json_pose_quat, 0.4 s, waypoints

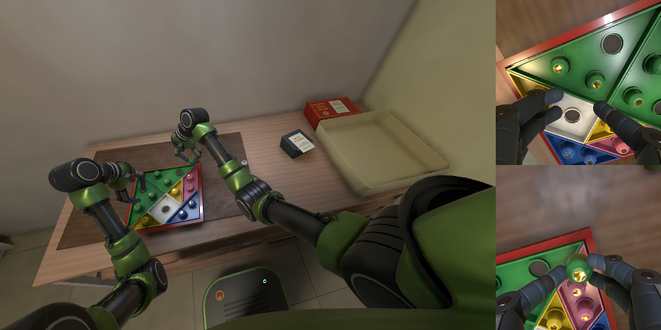R 646 103 93, -1 -1 -100, -25 -97 1, 20, tips 0 -20 145, 12 17 146, -12 17 146. L 509 298 120, 0 0 -100, 87 -50 0, 33, tips 0 25 145, 12 -25 146, -12 -25 147. Base. Camera 106 -17 714, 58 -15 -80, -25 -97 0
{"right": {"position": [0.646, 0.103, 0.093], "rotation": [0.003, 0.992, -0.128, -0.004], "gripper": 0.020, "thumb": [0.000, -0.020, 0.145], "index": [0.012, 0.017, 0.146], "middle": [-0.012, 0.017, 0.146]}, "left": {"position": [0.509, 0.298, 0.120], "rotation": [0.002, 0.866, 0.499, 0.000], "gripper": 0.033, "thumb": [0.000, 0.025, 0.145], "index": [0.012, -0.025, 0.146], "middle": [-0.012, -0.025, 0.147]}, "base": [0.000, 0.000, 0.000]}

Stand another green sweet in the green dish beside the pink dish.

{"right": {"position": [0.641, 0.177, 0.087], "rotation": [-0.001, 0.996, -0.093, -0.002], "gripper": 0.006, "thumb": [0.000, -0.012, 0.142], "index": [0.012, 0.012, 0.144], "middle": [-0.012, 0.011, 0.144]}, "left": {"middle": [-0.012, -0.024, 0.147]}}
